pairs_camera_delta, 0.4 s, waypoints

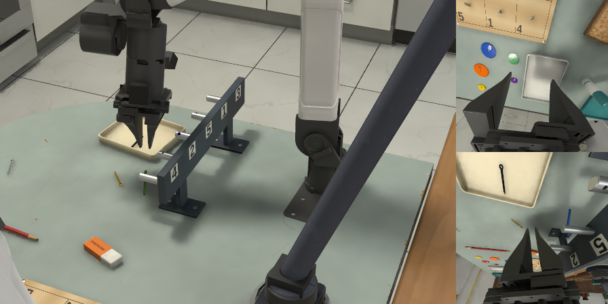R -130 -18 1186, -9 94 33, 99 10 -3, 12. L -410 188 812, 7 77 63, -41 60 -69, 75. Camera 727, -1 -82 -58

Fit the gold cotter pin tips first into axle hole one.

R: position x=-40 y=+37 z=-19 rotation rx=+14.7 ry=-1.8 rz=-12.9 grip=+6 | L: position x=+0 y=+0 z=+0
